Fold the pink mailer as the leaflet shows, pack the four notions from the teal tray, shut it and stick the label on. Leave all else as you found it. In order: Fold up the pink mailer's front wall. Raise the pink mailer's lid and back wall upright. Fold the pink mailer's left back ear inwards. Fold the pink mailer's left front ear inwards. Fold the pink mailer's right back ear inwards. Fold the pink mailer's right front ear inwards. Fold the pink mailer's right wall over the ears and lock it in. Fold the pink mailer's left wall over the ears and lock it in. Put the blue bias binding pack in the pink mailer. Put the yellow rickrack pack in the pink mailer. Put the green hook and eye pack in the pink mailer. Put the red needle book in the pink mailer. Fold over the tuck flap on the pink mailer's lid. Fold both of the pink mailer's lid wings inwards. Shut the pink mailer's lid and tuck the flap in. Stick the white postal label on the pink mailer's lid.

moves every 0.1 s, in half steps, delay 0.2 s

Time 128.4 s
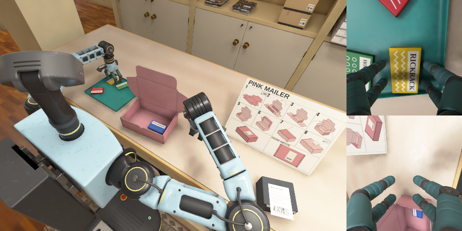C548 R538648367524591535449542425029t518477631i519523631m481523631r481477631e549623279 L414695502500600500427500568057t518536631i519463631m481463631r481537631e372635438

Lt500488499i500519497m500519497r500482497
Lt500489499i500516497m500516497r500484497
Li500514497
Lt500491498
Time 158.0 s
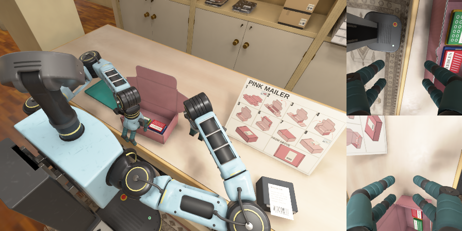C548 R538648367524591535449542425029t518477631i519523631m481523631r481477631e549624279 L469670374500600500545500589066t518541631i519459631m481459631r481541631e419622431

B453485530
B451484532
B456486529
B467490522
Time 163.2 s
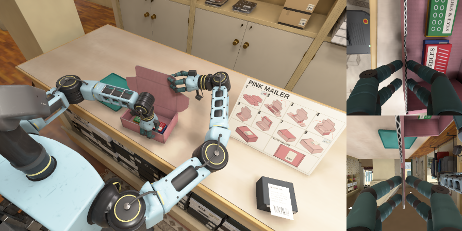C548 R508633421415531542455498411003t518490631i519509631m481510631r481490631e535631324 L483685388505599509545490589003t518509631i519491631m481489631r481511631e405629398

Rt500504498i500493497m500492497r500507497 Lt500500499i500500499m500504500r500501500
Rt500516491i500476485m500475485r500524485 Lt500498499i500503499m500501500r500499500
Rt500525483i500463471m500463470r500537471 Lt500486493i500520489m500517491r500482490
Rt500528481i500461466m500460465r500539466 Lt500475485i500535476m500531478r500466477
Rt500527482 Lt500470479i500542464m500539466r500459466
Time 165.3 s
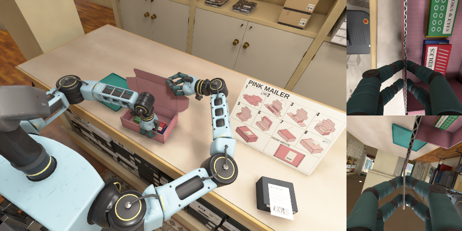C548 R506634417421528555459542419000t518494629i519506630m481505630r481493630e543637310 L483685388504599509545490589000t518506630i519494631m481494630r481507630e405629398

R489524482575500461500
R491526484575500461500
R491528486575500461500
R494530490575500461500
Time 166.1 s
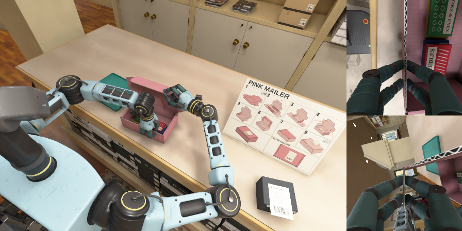C548 R504642412429504570495599490000t519494629i519506630m481505630r481493630e542656298 L483685388504599509545490589000t518506630i519494631m481494630r481506630e405629398

R498512500526502487500
hold
hold
hold
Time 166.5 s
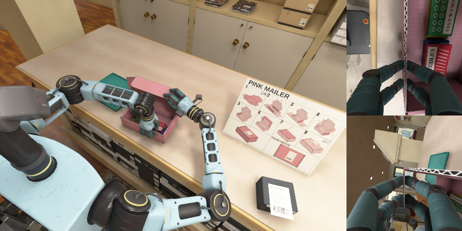C548 R504645412429494570509598517000t519494629i519506630m481505630r481493630e539663298 L483685389504599509545490589000t518506630i519494631m481494630r481506630e405629398

hold
R498492500476500511500
R498482500451500524500t500519489i500468476m500469478r500532477 Lt500478487i500534476m500531478r500469478
R498474500435500532500t500507497i500488494m500488494r500512494 Lt500492496i500513494m500512494r500488494
R498472500431500536500t500499500i500501500m500501500r500499500 Lt500501500i500499500m500499500r500501500
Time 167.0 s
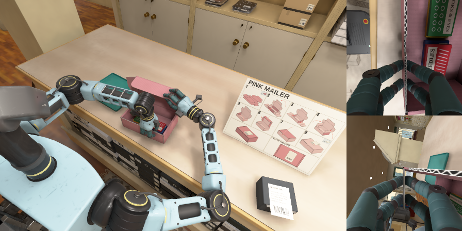C548 R504644412429497570505599510000t519494629i519506630m481506630r481493630e541659298 L483685388504599509545490589000t518506630i519494631m481494630r481506630e405629398

R500474502431500536500t500497500i500503500m500503500r500497500 Lt500503500i500497500m500497500r500503500
R502474504431500534500t500495500i500505500m500505500r500496500 L498496498t500504500i500495500m500495500r500504500
R508478502441500528500t500489501i500512500m500512500r500490500 L498474500t500511500i500488499m500488500r500511500
R516480493455500522500r500489500 L498450500t500511500r500511500
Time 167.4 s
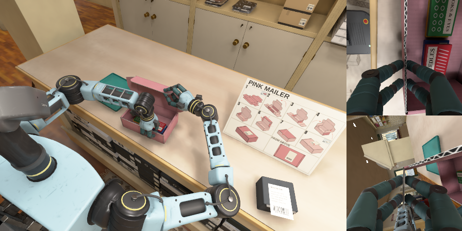C548 R504639412428510569483593468002t519491630i519509631m481508631r481490631e544648300 L483685388504599509545490589002t518509631i519491631m481492630r481510631e405629398

R529480477469500515500t500494501i500507500m500508500r500492500e508466494 L496438500500506500500t500507500i500493500m500493500r500507500
R543480464482500507500r500497500 L494440498500516500500
R550482458492496498500 L486450501500538502500
R552488458504492488500r500501500 L478462505498558504500
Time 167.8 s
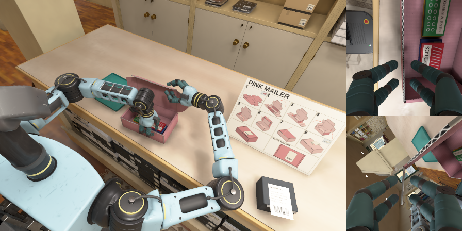C548 R508636410426519565472579445021t519481631i519519631m481518631r481480631e546642299 L483677389505599509547490588022t518519631i519481631m481482630r481519631e405625398

R547494470517482471500 L464470513498572506500
R539500481530472455500 L449474518498578506500
R534502491536466445500 L437478524498578506500
R530504497538464441500 L427480527498578506500
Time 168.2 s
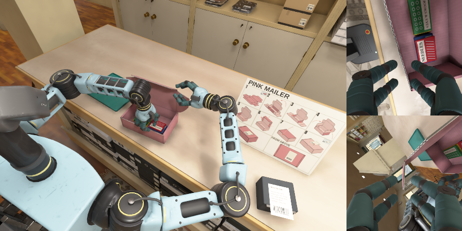C548 R518634404424524560484583447021t519481631i519519631m481519631r481481631e546640298 L479670390505600507575492566022t518519631i519481631m481481630r481519631e399622401

R526504501538464441500 L421480529498578506500
R524506503540464441500 L419482529498578506500
R520506507540464441500 L417482531498578508500
R514506508538464441500 L417482533498578508500
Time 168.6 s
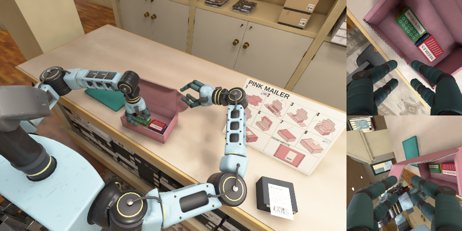C548 R524635403423538551525592469021t519481631i519519631m481519631r481481631e545637306 L466666395505600503597495524022t518519631i519481631m481481630r481519631e387622404

R510506508538462441500 L421480533498578508500
R504506508536458445500 L427476531500578506500
R502508510536452447500 L431474532504578498500
R502508510534450449500 L437470534508576490500
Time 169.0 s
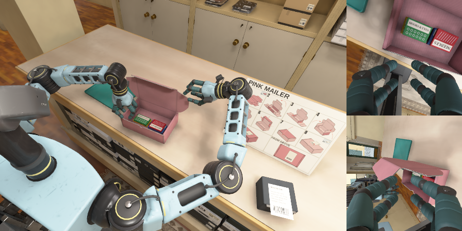C548 R527636405428553544560580501021t519481631i519519631m481519631r481481631e542633313 L452662401502600500597498476022t518519631i519481631m481481630r481519631e375623405

R500508510534448449500 L438466542511574482500
R500508508532448449500 L440460550513574478500
R498510508532448451500 L444458558513574476500
R498510508534448451500 L450456564515572475500
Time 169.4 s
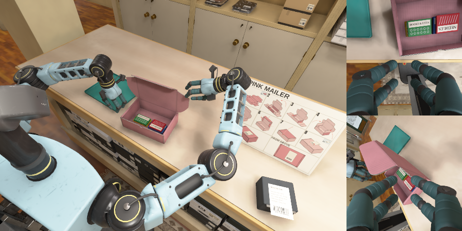C548 R528638407434567536575555537021t519481631i519519631m481519631r481481631e538628320 L441656407510599503575495435022t518519631i519481631m481481630r481519631e360623404

R500512508534448451500 L459458571515572475500
R500512508534448449500 L469460573515572475500
R500512508532448449500 L483466573515574475500
R498512508532450453500 L497472572515574475500e500500500
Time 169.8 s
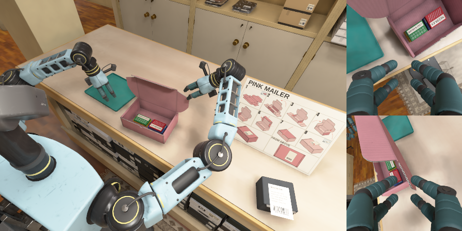C548 R528640408446578531570521569021t519481631i519519631m481519631r481481631e536625323 L433648420527596504538493408022t518519631i519481631m481481630r481519631e349625400

R498510504521466469500 L521482577515572475500
R498506500511482484500 L543486586515570475500
L569492599513566476500
L588496607513560478500
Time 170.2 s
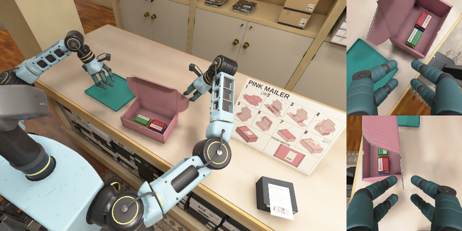C548 R528641410458585532551493586021t519481631i519519631m481519631r481481631e536624323 L434643433542591495494498400022t518519631i519481631m481481630r481519631e352626402

R500502496 L575500583511544484500
L545502542508524490500
hold
hold
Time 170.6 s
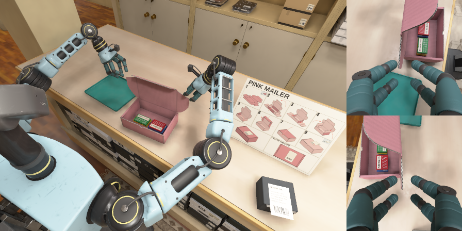C548 R529642410459585531549492587021t519481631i519519631m481519631r481481631e536624323 L447642450550585484461506408022t518519631i519481631m481481630r481519631e373624405

L498500496
L500502498
hold
hold
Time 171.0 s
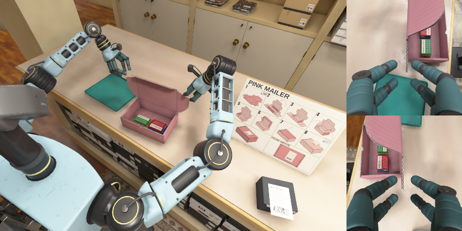C548 R528641410459585532549492587021t519481631i519519631m481519631r481481631e536624323 L448642451550585485460508409022t518519631i519481631m481481630r481519631e373624405

hold
R500500496 L500500494
hold
hold
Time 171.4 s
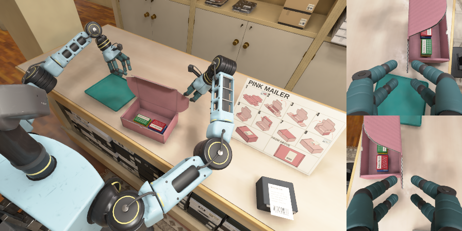C548 R528642410459585532549492587021t519481631i519519631m481519631r481481631e536624323 L448642451550585485460508409022t518519631i519481631m481481630r481519631e373624405

hold
hold
R498502496
R496504496 L498504494
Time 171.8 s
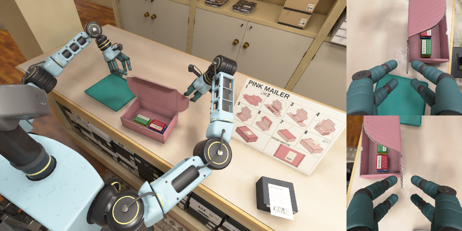C548 R529642410459585532549492587021t519481631i519519631m481519631r481481631e536624323 L449642451550585485460508409022t518519631i519481631m481481630r481519631e373624405

R490516500502500498500 L504516490502500500500
R484526505504500498500 L508528486504498498500
R480536507 L515538485
R476542509 L519542485
R472548509 L523546485
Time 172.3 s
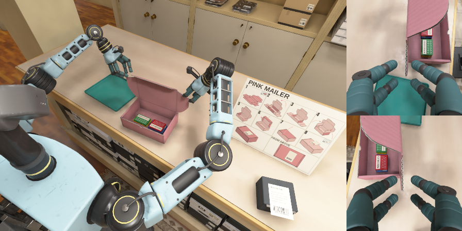C548 R527645411459585533549490586021t519481631i519519631m481519631r481481631e537627322 L450645449551585487461510409022t518519631i519481631m481481630r481519631e371626405

R474546509 L524546487
R484532505 L516532491
R492516502
hold
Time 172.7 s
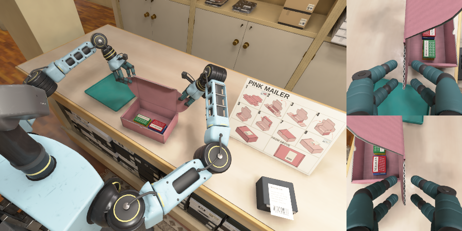C548 R523653413459585533549490586021t519481631i519519631m481519631r481481631e537631322 L454653448551585487461510409022t518519631i519481631m481481630r481519631e371630405

Rt500505500i500496500m500496500r500505500 Lt500496500i500505500m500503500r500496500
hold
Rt500505500i500496500r500505500 Lt500496500i500505500
Rt500505500i500496500m500496500r500505500 Lt500496500i500505500m500503500r500496500
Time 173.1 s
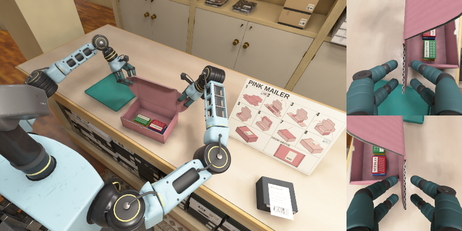C548 R522653413459585533549490586016t519484631i519516631m481517631r481484631e537631322 L454653447551585487461510409017t518516631i519484631m481483630r481517631e371630405

Rt500505500i500496500r500505500 Lt500496500i500505500m500503500r500496500
Rt500505500i500496500m500496500r500505500 Lt500496500i500505500m500503501
Rt500505500i500496500m500496500r500505500 Lt500496500i500505500m500503501r500496500
Rt500505500i500496500r500505500 Lt500496500i500505500m500504500r500496500
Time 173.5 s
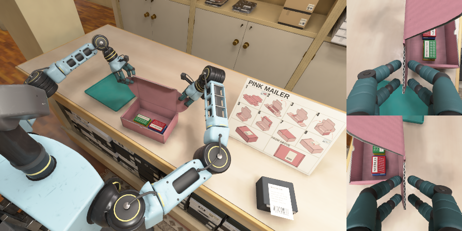C548 R522653413459585533549490586006t518490631i519512631m481513631r481489631e537631322 L454653447551585487461510409007t518512631i519489631m481486631r481513631e371630405

Rt500505500i500496500m500496500r500505500 Lt500496500i500505500m500505500
Rt500501500i500501500m500496501r500504500 Lt500496500i500501500m500505500r500496500
Rt500503499i500497499m500499500r500503499 Lt500501500m500505500r500496500
Rt500515492i500479489m500481490r500520489 Lt500501500m500505500r500496500
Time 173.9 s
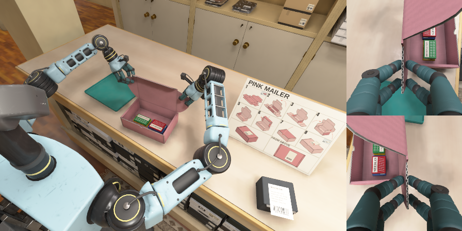C548 R522653413459585533549490586001t518493632i519510631m481510631r481493632e537631322 L454653447551585487461510409000t518508631i519492632m481491631r481509631e371630405

Rt500525484i500464475m500466475r500534474 Lt500491496i500515493m500512494r500489495
Rt500529478i500458465m500460465r500540464 Lt500479489i500531481m500528482r500473483
Rt500528480i500459466m500461467r500538466 Lt500471481i500541466m500539467r500461467
L498502496t500471480i500542464m500539466r500460466
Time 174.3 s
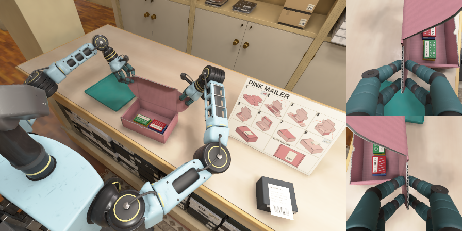C548 R522653413459585533549490586000t518496630i519509630m481508630r481496630e537631322 L454653447551585487461510409000t518507631i519493631m481494631r481507631e371630405

Li500541464
Rt500527481 Lt500473481r500462467
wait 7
L496500498
hold
hold
R491504476520500489500 L487504480520500491500
R482508455541498479500e554522400 L475508459541502479500
R472512437555498472500e561528366 L466514441557502474500
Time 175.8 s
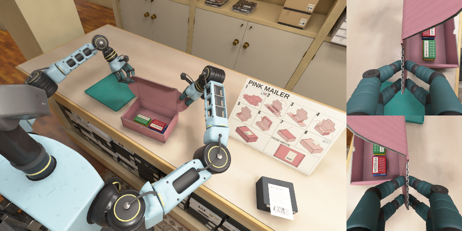C548 R522653413459585533549490586000t519496630i519509631m481508630r481496630e538632320 L454653447551585488461510409000t518506630i519494631m481494630r481506630e369630405

R470520433557496470500e547528366 L464520437559504472500e369528457
R472526439557496468500 L468528443559504472500e376518448
R476532445557494468500t500526482i500459465m500461466 L470534447559506472500t500473482i500542463r500462468
R476538447557492466500 L470542449561508474500
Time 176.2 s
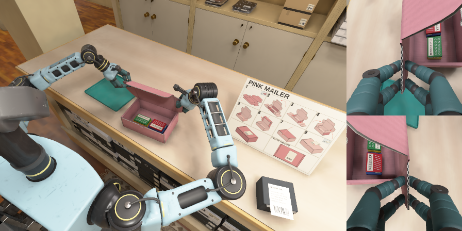C548 R518655405473576559544455578000t519497630i519509631m481508630r481496630e547637297 L450655438564576514464545418000t518505630i519494631m481494630r481506630e346636399

R478544449557492466500 L472546453561508476500
R480548455555492464500 L475550459563508478500
R481548459553492464500 L477552463561508480500
R487540468541494469500 L483542469549508486500
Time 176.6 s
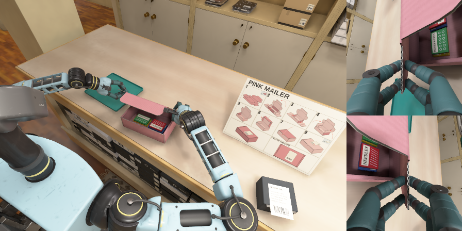C548 R514661397483555582529423557000t519497630i519509630m481508630r481496630e548639278 L446661430575555536472577443000t519505630i519493631m481494630r481506630e330638388

R491528478527494479500 L487530478532506491500
R495520486519496485500 L493520486522504495500
R494516488514498487500 L497518486518504497500e492518488
R494516488514498489500e493522486 L496518488518504497500e493542480
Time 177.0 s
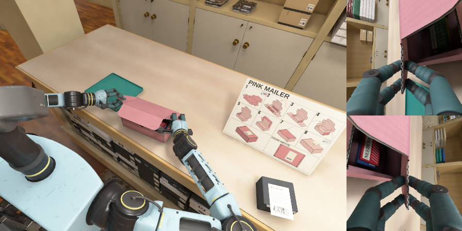C548 R512667392487537592513409538000t519496630i519509630m481508630r481496630e547641270 L444667426581537546477591467000t519505630i519493631m481494630r481506630e325640383

R494512490512498490500e491534486 L494516490514502497500e493554474
R494510494e488540488 L494512494510500496500e495550476
R500498502496504508500e494522502 L496500502494496500500e502524492
R506482510481508523500 L502484510472494501500
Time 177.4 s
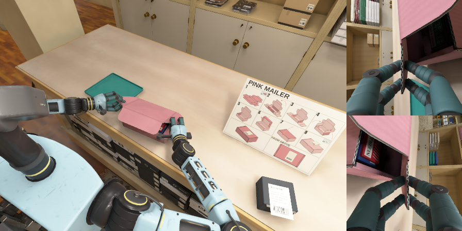C548 R511669391488530595506405531000t519496630i519508630m481508630r481496630e545646268 L443669425582531548479595476000t518505630i519494631m481494630r481506630e324648379

R511468518467514539500 L505470520448488504500
R515462523454518550500 L509464526430482505500
R517460529442524560500 L513460530416476511500
R517458531434526568500 L515460531405474515500
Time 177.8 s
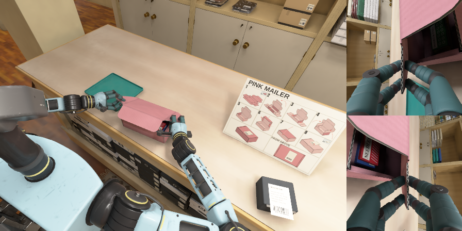C548 R512666393488540591522412542000t519496630i519508630m481508630r481496630e546646273 L444666427580540545480588457000t519505630i519494631m481494630r481506630e328648383

R513462530429532574500 L517464529399470514500
R509466530429536578500 L517470525395466512500
R503474526433544580500 L519476517398456504500
R495480522441552582500i500461467r500537468 L520480509400448498500
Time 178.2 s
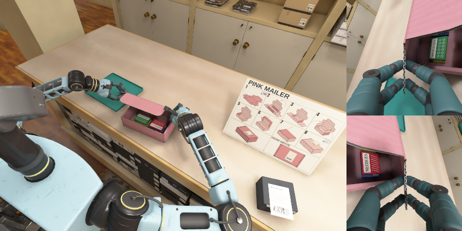C548 R514659399479566572561451563000t519495630i519507630m481508630r481496630e546647291 L447659432570566527487549414000t519507630i519495631m481494630r481506630e343649394

R487486516455562576500 L522486497412438491500
R480490511470572567500 L522490489427430483500t500471480i500539465m500537468
R472496507484574555500i500463468m500462468r500539466 L523496481445426478500
R468498505496574546500 L523498477459426475500
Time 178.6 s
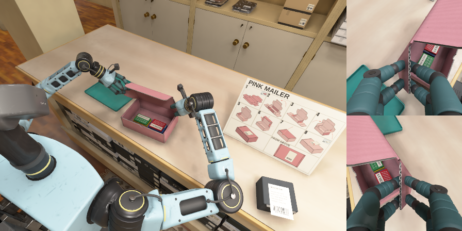C548 R514656403466575557589507544000t518494631i519506629m481507629r481495631e544646301 L451656434566575507518494402000t518508631i519496630m481495630r481507631e352649399

R468502503507570534500t500529480i500463470m500463469r500539465 L523502475473430473500i500538466m500536470r500460466
R468504501513564524500 L521504475485434475500
R470514491524548513500 L513512470505452474500t500469479i500537468m500535472
R471522477536528497500i500464471m500464470r500540464 L499520464523472473500
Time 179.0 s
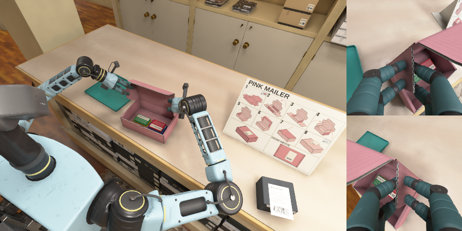C548 R509656404476568569595532501000t518493631i519505629m481506629r481494631e545648298 L455656431570568522555468423000t518509631i519497629m481496629r481508631e350651397

R473532465545508486500 L487530460537492471500
R475536461547494480500 L482536457543504474500
R481536463541486477500 L483534463541512479500
R485532471531484479500t500528482i500467476m500467475r500538469 L485530471534516487500t501471481i500534473m500532475r500462469
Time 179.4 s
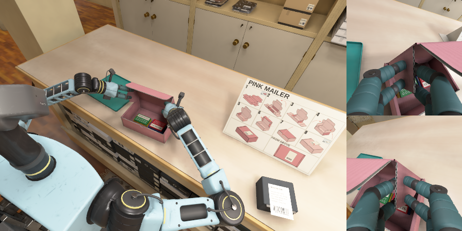C548 R506659401490553584595531492000t518493631i519505629m481506628r481494631e545652287 L454659426573553543564470429000t518509631i519497629m481496629r481508631e340655390

R491524482520486487500t500513493i500484491m500483491r500520489 L491522482522514491500t500486493i500517490m500516491r500480489
Rt500499500i500501500m500501500r500499500 Lt500501500i500499500m500499500r500501500
R494506496504494498500t500497500i500502500m500503500r500498500 Lt500503500i500498500m500498500r500503500
Rt500496500i500504500m500504500r500496499 L502502496500504498500t500504500i500496500m500496500r500504500
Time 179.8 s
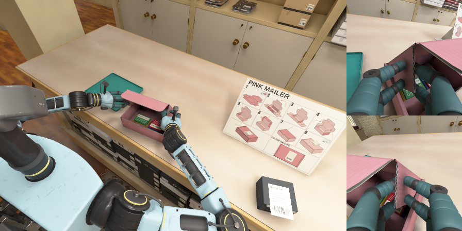C548 R504664396490538592598520503000t518493632i519506629m481507629r481494632e545652278 L451664422579539547557481420000t518510631i519496629m481495629r481509631e333655385

Rt500487499i500513501m500513501r500487499 Lt500510499i500487500m500488501r500510499
Ri500516502m500517502r500486499 Li500485500m500485501r500510499
Rt500492500i500515502m500516502r500491500 Lt500506500i500486501m500485502r500507500
Rt500498500i500504501m500504501 Li500494501m500494501r500503500
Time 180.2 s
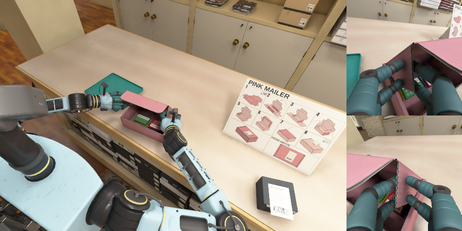C548 R504664396488538592598519504014t518484631i519514630m481515629r481486631e545652278 L452664422581537546555480419013t518517631i519488630m481487630r481515631e333655385

Ri500499500m500497501 Li500499501m500500501
R498500498t500501500 Lm500502500
Ri500498500
Li500501500
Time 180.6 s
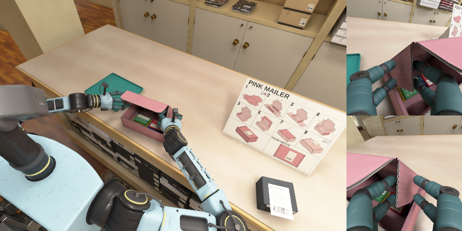C548 R504664396488538592598519505026t518479631i519522631m481522631r481480631e545652278 L452664422581538545555480419026t518521631i519479631m481479631r481520631e333655385

hold
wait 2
R491498480500486500500 L491496482500514500500
R487494462500474500500 L479494467500528502500t500506500i500494500m500494500r500506500
R496492450500464500500 L463492465500536502500t500517500i500482500m500482500r500518500
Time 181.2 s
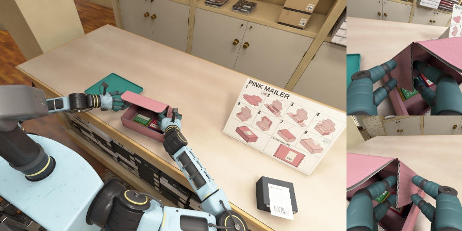C548 R504664396488538592598519505024t518480631i519520631m481520631r481480631e545651277 L452664422581538545555480419025t518521631i519480631m481480631r481520631e332654384

R510492448500462500500 L451492474500538500500t500526500i500473500m500473500r500527500
R524492449500462500500t500498500i500502500m500502500r500498500 L444492486500538500500
R540488453498474504500t500486500i500514500m500514500r500486500 L438490504494528498500
R554482456494488510500t500479500i500521500m500521500r500480500 L433490516484514499500
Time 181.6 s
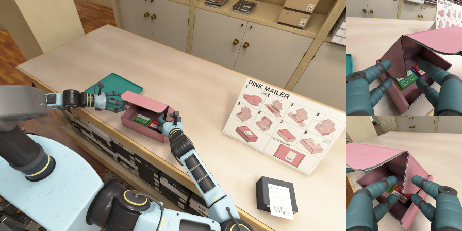C548 R503663388469539587595519526024t518480631i519520631m481520631r481480631e546639267 L446663416588539527536481409063t518540632i519461632m481461632r481539632e322640380

R553474472485512517500i500518500 L443492518470494503500
R540468491477536525500 L462498513456474506500
R532460511469554531500 L480504509446458510500
R529452525467562531500 L490510510442450512500
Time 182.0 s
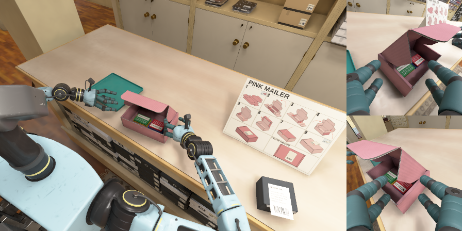C548 R511659381463541583592527527061t518461631i519538631m481538632r481462631e545631260 L435661418589542517532470410079t518547631i519452631m481452631r481548631e317631375

R527448531467566531500 L494512510441448514500
R525446531469568531500r500499500 L496514510441448514500
R517448527469568533500 L496514508439448514500
R507454520467568533500 L498516508439448514500
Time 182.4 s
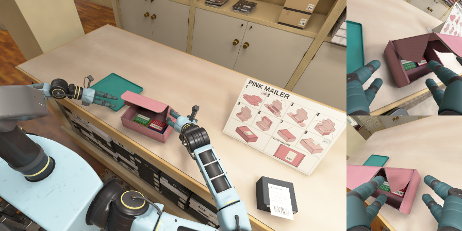C548 R517651386485554583588546486066t518459631i519541631m481541631r481460631e547636269 L433663420579556524557446438079t518548631i519452631m481452631r481548631e319634377

R495458516467566533500 L500516508439448514500
R485458515465564531500e493486638 L502518508441450514500
R475460519465564531500 L504518508442450512500
R467460523465564531500 L504516508442450512500
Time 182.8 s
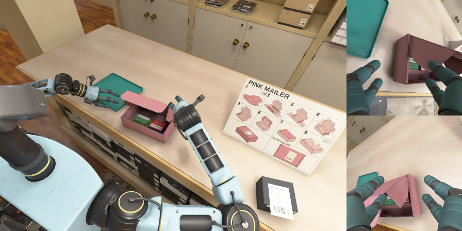C548 R519643389505568573563555444066t518459631i519541631m481541631r481459631e548638290 L433666422566571524575436482079t518548631i519452631m481452631r481548631e326640384

R457464526465564531500 L508516508441450514500
R451470528465564531500e450428618 L512516508441450514500e563516542
R445476532465564531500e447408594 L520518509441450514500
R443484532467562529500e441400578 L526520511441450514500
